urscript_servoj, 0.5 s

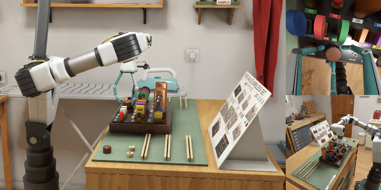R joints 119 5 -93 95 -69 88 19, 395 146 84, -1 -2 -100, -34 -94 2, 64, tips 0 -40 200, 32 19 200, -33 19 200. Torso joints 239. Base. Camera 610 -1574 527, -8 97 -23, 100 9 1
servoj([2.0776, 0.0873, -1.6214, 1.6625, -1.2059, 1.5435, 0.3368])
rq_move(161)
set_thumb([0.000, -0.040, 0.200])
set_index([0.032, 0.019, 0.200])
set_middle([-0.033, 0.019, 0.200])
set_torso([0.239])
set_base([0.000, 0.000, 0.0000])

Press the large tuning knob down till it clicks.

servoj([2.0904, 0.0997, -1.6043, 1.6691, -1.1975, 1.5495, 0.3370])
rq_move(162)
set_thumb([0.000, -0.038, 0.200])
set_index([0.033, 0.019, 0.200])
set_middle([-0.034, 0.019, 0.200])
